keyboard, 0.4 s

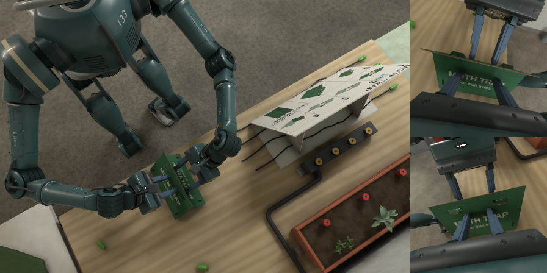R -112 953 137, 62 72 32, 47 -1 -88, 36. L -68 972 160, -61 72 -33, -48 -1 88, 69. Base. Camera 1865, 0 96 29, 100 0 0

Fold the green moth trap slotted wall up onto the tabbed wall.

R> a22 r13 s10 j1 z38 L> d20 r13 w12 z18
